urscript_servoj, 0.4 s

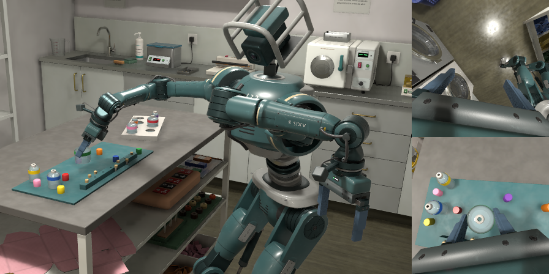R joints 78 55 -80 96 -125 79 69, 576 -341 92, 45 -23 -86, -44 -90 1, 56. L joints 109 13 79 112 70 89 53, 164 571 203, 0 0 -100, 0 -100 0, 110. Torso joints 384. Base. Camera 817 1320 706, -38 -87 -32, -92 39 4
servoj([1.3608, 0.9624, -1.4032, 1.6731, -2.1830, 1.3765, 1.1981]) # right
rq_move(125) # right
servoj([1.9100, 0.2333, 1.3792, 1.9538, 1.2244, 1.5461, 0.9266]) # left
rq_move(0) # left
set_torso([0.384])
set_base([0.000, 0.000, 0.0000])

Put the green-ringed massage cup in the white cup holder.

servoj([1.3962, 1.0723, -1.3637, 1.7541, -2.1392, 1.4485, 1.2047]) # right
rq_move(154) # right
servoj([1.9105, 0.2332, 1.3786, 1.9548, 1.2242, 1.5461, 0.9258]) # left
